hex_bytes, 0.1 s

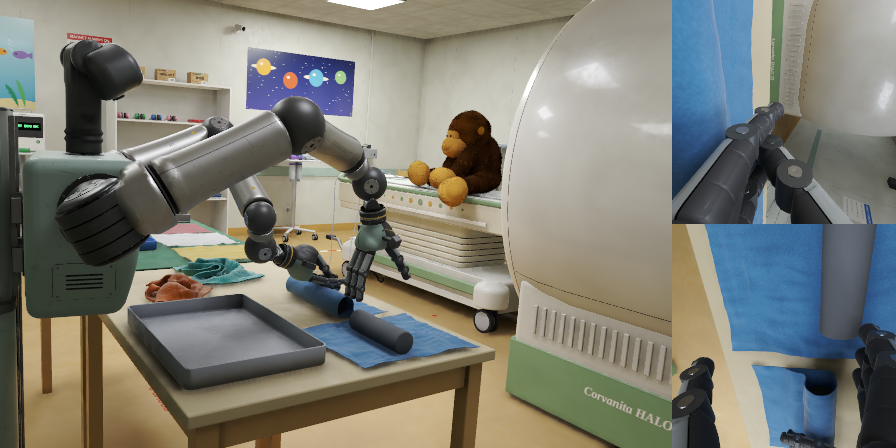R 119 326 1321, 17 98 11, -83 20 -52, 126, tips 0 -76 145, 23 74 147, 0 74 147, -23 74 147. L 19 352 1495, 79 35 50, 30 -94 18, 0, tips 0 -21 143, 23 -9 155, 0 -31 158, -23 -10 155. Base. Camera 1233, 1 15 99, 100 -5 0

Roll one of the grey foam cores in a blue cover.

8008008008008008000008008008008008008008008008008008008008027F57BF800800800FFF80080080080080080080077382D800800800800800800
